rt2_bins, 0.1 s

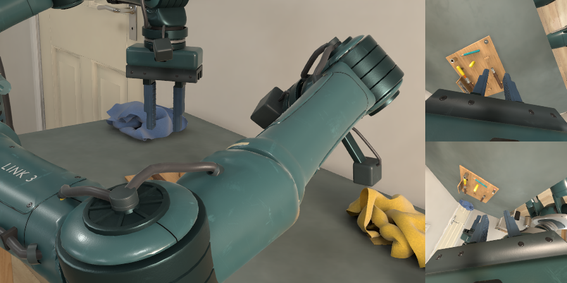R 392 -263 973, -3 75 -66, -76 -45 -48, 34. L 398 -8 948, 0 0 -100, -75 66 0, 32. Base. Camera 3 -805 1226, 49 81 -33, 86 -51 3

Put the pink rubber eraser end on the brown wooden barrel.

0 132 129 123 153 153 118 176 128 114 115 129 127 154 204 128 128 128
